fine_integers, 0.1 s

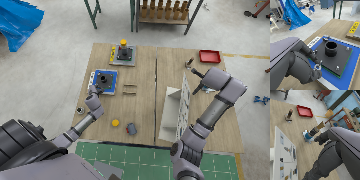R 621 -128 317, -13 -4 -99, 94 -33 -11, 96, tips 15 -12 123, 26 105 124, 5 106 125, -16 106 122, -40 102 103. L 333 434 80, 46 -7 -88, -10 -99 2, 6, tips 14 -29 124, 21 -56 125, 5 -45 63, -12 -43 56, -28 -40 51. Base. Camera 206 32 924, 30 21 -93, 57 -82 0
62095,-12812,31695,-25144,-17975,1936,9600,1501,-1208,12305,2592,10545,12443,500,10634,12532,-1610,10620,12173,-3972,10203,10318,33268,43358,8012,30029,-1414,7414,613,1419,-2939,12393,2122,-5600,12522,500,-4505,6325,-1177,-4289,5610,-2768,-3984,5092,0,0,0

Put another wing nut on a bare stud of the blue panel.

62099,-12813,31698,-25142,-17974,1935,9600,1499,-1201,12307,2591,10539,12445,500,10631,12533,-1610,10615,12175,-3972,10200,10320,36094,42991,7559,28804,-1475,9630,0,1711,-4054,12112,2026,-4445,12106,500,-4520,6391,-1164,-4293,5601,-2743,-3991,5150,2,-9,0
